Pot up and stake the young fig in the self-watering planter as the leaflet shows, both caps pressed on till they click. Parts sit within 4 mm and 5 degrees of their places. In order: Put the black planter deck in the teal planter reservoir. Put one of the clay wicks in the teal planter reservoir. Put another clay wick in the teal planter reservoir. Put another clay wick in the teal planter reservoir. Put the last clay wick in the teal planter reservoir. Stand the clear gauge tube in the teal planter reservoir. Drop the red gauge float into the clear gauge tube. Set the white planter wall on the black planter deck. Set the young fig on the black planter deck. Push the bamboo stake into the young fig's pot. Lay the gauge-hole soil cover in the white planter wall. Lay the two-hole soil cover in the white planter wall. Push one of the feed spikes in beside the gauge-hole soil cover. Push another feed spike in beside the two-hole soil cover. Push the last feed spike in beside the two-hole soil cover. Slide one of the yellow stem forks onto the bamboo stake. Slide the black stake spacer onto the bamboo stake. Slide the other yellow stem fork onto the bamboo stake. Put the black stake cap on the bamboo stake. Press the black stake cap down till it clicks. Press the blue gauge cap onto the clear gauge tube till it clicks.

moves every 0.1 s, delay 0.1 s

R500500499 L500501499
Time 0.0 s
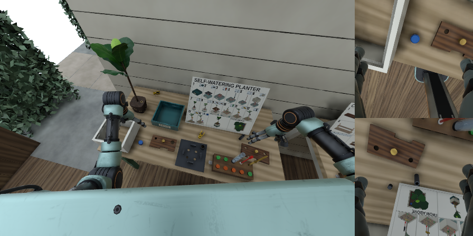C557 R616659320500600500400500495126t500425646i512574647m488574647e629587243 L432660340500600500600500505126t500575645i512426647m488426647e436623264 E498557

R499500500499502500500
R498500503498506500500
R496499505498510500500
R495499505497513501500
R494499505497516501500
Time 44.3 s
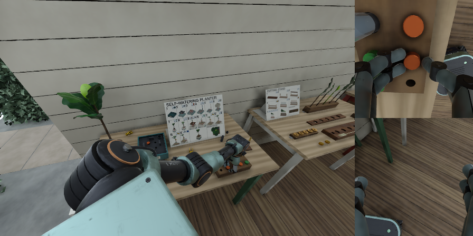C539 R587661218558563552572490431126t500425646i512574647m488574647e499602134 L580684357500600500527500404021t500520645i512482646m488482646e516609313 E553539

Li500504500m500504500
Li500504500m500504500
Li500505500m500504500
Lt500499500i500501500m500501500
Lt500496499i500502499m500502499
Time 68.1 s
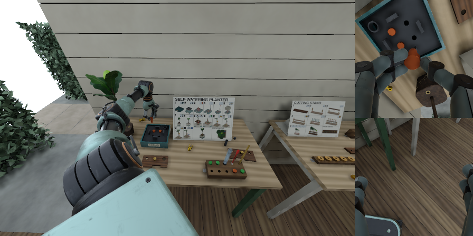C539 R587661218558563552572490431126t500425646i512574647m488574647e500602133 L451639427500600500444500417015t500516645i512484647m488485647e436578349 E553539

hold
hold
hold
hold
R500503499 L500502499
R500508499e500507500 L500508499e499507500
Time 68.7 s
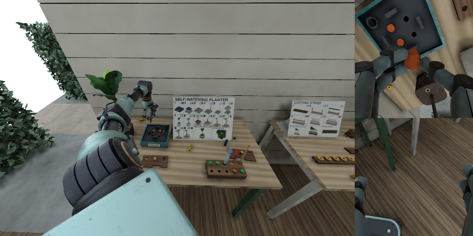C539 R587661218558563552572490431126t500425646i512574647m488574647e500602133 L450639427499600500444500417015t500516645i512484647m488485647e436579349 E553539

R500516500e500515500 L500515499e500515500
R500523500e500522501 L500523499e500521500
R500528500e499523502 L500527500e502523500
R500526499e499522501 L500526500e501523500
R500524499e500522500 L501523500e501522500
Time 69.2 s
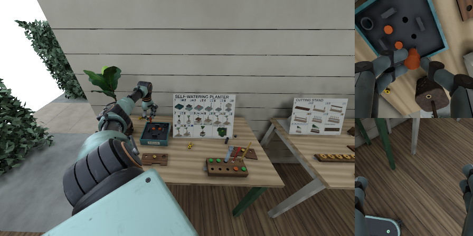C539 R587662218558563552572490431126t500425646i512574647m488574647e499603134 L450641427499600500444500417015t500516645i512484647m488485647e437579349 E553539

R500522499e500522500 L501521499e500521500
R500523499e500522500 L500522499e499521500
R501521500e501521499 L500520499e499520500
R500522500e501521499 L500521499e500521500
R500521500e500521500 L500521500e500521500
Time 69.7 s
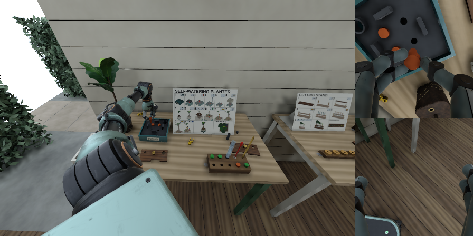C539 R587663218558563552572490431126t500425646i512574647m488574647e499603134 L450641427499600500444500417015t500516645i512484647m488485647e437579349 E553539

R500518499e500520498 L500518500e499519500
R500512499e501515497 L500512499e498514500
L500504499
hold
hold
